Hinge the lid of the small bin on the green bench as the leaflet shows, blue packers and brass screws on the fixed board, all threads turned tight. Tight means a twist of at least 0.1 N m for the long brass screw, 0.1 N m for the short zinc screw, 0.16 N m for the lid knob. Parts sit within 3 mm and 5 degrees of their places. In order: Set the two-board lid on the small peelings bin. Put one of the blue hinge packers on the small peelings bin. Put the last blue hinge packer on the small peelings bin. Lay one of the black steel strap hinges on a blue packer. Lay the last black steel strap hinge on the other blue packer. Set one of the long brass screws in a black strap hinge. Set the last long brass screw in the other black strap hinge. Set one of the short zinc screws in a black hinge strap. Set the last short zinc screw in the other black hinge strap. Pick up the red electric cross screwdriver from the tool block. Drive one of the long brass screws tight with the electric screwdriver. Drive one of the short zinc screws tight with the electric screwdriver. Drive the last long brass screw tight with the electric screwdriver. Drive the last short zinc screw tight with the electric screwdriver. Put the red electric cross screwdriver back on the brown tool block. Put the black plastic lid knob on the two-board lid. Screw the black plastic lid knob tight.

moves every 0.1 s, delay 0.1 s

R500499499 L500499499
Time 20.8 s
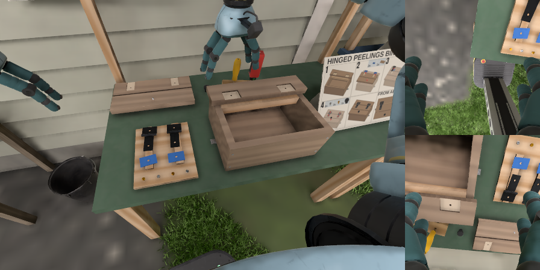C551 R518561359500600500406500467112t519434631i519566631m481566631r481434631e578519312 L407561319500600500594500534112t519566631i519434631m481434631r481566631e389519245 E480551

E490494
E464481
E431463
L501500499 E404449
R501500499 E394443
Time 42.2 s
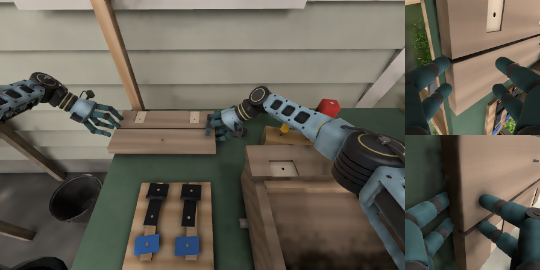C549 R508625363428569501431428501029t519470631i519515625m481515625r481470632e574568293 L419617364568573500573432500051t519534631i519466631m481466631r481534631e392555291 E508549

hold
hold
hold
R498499498t500521493i500487498r500533486 L499499498
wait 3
R497502498500500492500t500514496i500491499m500490498r500522493 L500506499
R498503499500500491500t500503500i500498500m500498500r500505499 L500512499500501500500
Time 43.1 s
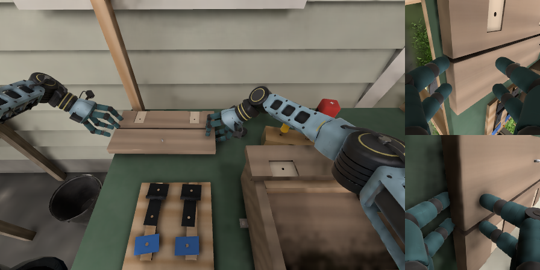C549 R508625363428570501430428501029t519470631i519515625m481515625r481471632e574568293 L418617364568573500573432500051t519534631i519466631m481466631r481534631e392555291 E508549

R498503499500499490500t500499500i500502500m500502500r500498500 L501518500
R499502500500499491500t500497500i500504501m500504501r500497500 L501520500
R499503500500499492500t500496500i500505501m500505501r500497500 L502520501
R499504500 L504518501500500500500
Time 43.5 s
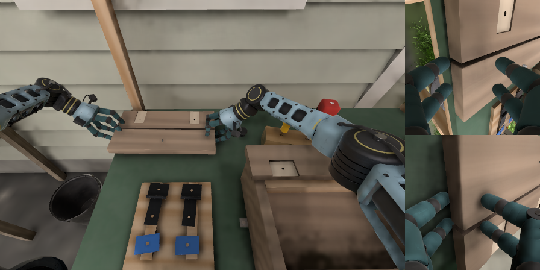C549 R508626364433574501426433500035t519467631i519518625m481518626r481467632e573566294 L419623364568573499573432499051t519534631i519466631m481466631r481534631e394558293 E508549

R498504499500500496500 L507512500
R497504498t500501499i500502500m500502500 L509507499
R495504498 L510503499
R493504498 L510501499
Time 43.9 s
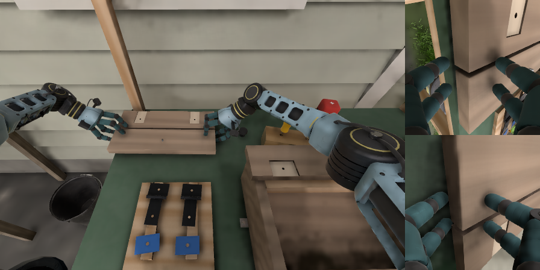C549 R507626364435576501424435500040t519465631i519521626m481521626r481466632e571566294 L420627365568573499573432499051t519534631i519466631m481466631r481534631e396560294 E508549

Rt500501500 L508499499
Ri500499501m500499501r500499500
Rr500498500
Rt500504500i500503505m500502505r500507498 Lt500495500i500505500m500505500r500495500
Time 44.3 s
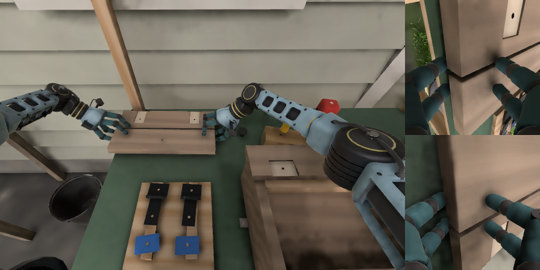C549 R506626364436577501423436500040t519466631i519522626m481522626r481466632e569566294 L422627365568573499573432499051t519534631i519466631m481466631r481534631e396560294 E508549

Rt500506500i500500504m500499504r500511498
Ri500499503 Lt500495500i500505500m500505500r500495500
Ri500495500m500495500 Lt500494500i500499500m500499500r500495500
Lt500499500m500499500r500495500
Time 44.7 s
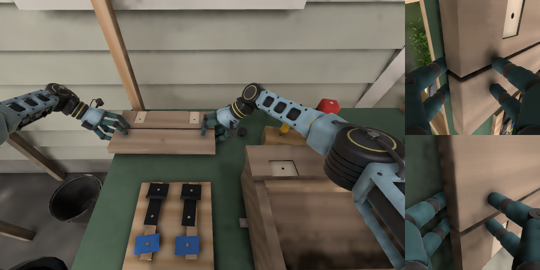C549 R506626364435576501424435500041t519467631i519524629m481524630r481467631e569566294 L422627365568573499573432499044t519529631i519469631m481469631r481530631e395560294 E508549

Rt500505499i500493499m500493499r500510498 Lt500499500i500501500m500501500r500499500
Rt500506499i500492499m500491499r500512498 Lt500491498i500517497m500517497r500487497
Rt500507499i500490498m500490498r500513498 Lt500482494i500530491m500531491r500475491
Rt500508498i500488497m500488497r500514497 Lt500476491i500538485m500539485r500465485
Ri500487497m500487497r500515497
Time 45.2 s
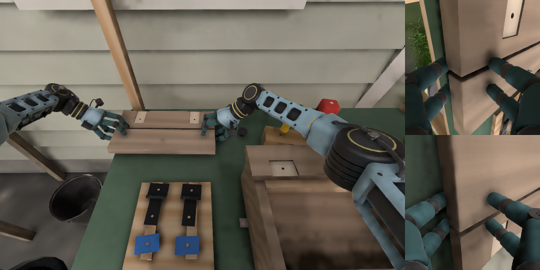C549 R506626364435576501424435500041t519467631i519524629m481524629r481467631e570566294 L422627365569573499573431499038t519525630i519471631m481471631r481525630e396560294 E508549

Rt500510498i500486496m500486496r500517496 Lr500469487
Ri500485496m500484495r500518496 Lt500481493m500535485
Rt500511498i500483495m500483495r500520496
Rt500512498i500482495m500482494r500521495
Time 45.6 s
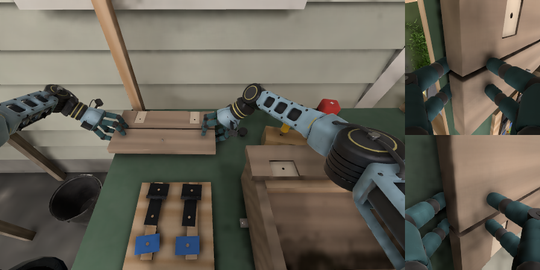C549 R506626364434576501424434500040t519467631i519523629m481523629r481467631e570566294 L422627365570571499571430499035t519523629i519472631m481472631r481523630e396560294 E508549

Rt500513498i500481494m500481494r500522495
R497502497t500514497i500480493m500479493r500523494
R497498497t500515497i500478492m500478492r500525493 L502495499
R497493497 L502490499
R496488497t500517497i500477492m500476491r500527493 L502485499
R496484497t500518496i500476491m500476490r500529492 L502480499
R497480496t500520495i500476490m500476490r500532490 L503478498
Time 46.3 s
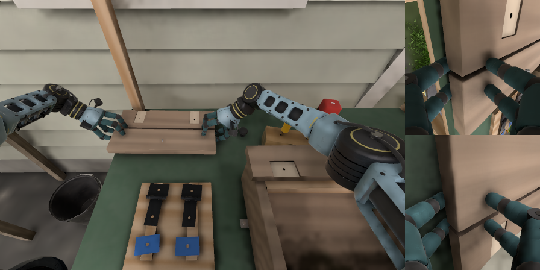C549 R506626363434576501424434501039t519467631i519522628m481521628r481466632e571565293 L422626364570571499571430499034t519522629i519472631m481472631r481523630e395559292 E508549

R498479495t500522495i500476490m500476490r500535489 L504478498t500484495
Rt500523494i500475489m500475489r500536488 L504483498
R498489496i500474488m500474488r500537487
Rt500524494i500472487m500473487r500538487
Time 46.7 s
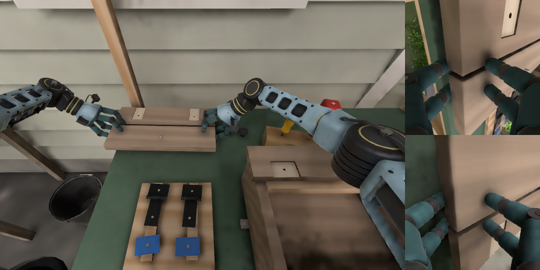C549 R506621363434575500425434501039t519466631i519521628m481521628r481466632e573563293 L422621364570571499571430500034t519521629i519471631m481472631r481522630e394557291 E508549

R498495497t500525493m500472486r500539486
L504494499
hold
R499494497i500471486 L504492499
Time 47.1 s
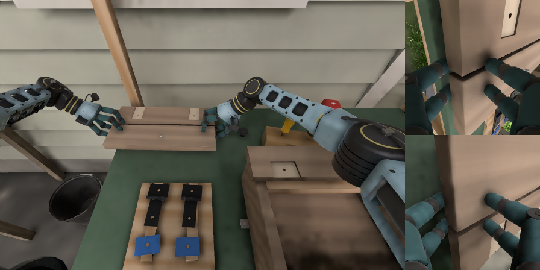C550 R506621363434575500425434501039t519466631i519521628m481521628r481466632e573563293 L422620363570571499571430500034t519521629i519471631m481472631r481522630e394557290 E508549

R498483497e495487502 L504482499
R497469497e498480502 L504469499
R496454496e500471503 L504453499t500485496m500535484
R495442496 L504442498
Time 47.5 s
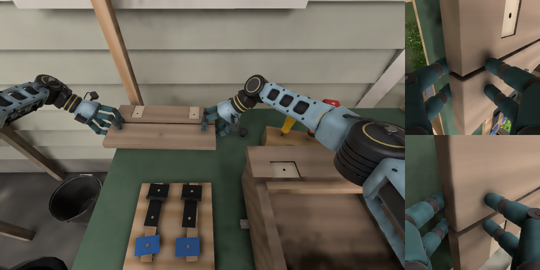C550 R506618363434575500425434501039t519466631i519521628m481521628r481466632e574561293 L422618363570571499571430500034t519521629i519471631m481472631r481522630e393556290 E508549

R494436496 L504435498
R494434495 L505433498e499474497
R496433493 L507433496
R500435488e503464497 L512435491t500486496i500536484r500472488
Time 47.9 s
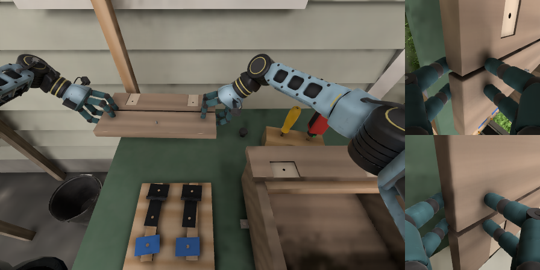C549 R505602363434575500425434501039t519466631i519521628m481520628r481466632e576553293 L422601364570571499571430500034t519521629i519471631m481471631r481522630e390550287 E508549

R509443474501500497500i500474490m500474489r500540485e523465490 L522443480501502503500t500483494i500535485m500535485r500471487
R520454459501502497500 L532455469501504503500
R530469445501503497500 L543469458501505503500
R537480436501503497500 L549481451500505504500
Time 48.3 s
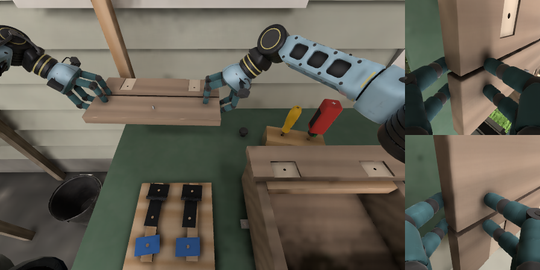C550 R508585358434575501425434502039t519466631i519520628m481520628r481466632e584543290 L425585360571571499571429499034t519520628i519470631m481470631r481521629e388544282 E508549

R540488433501503497500 L552489448500505503500
R541492431501504497500e558489451 L553493446500505503500
R541494431500504497500e553493447 L552495446501506503500
R541494431500503497500e548496443 L552495446501506503500
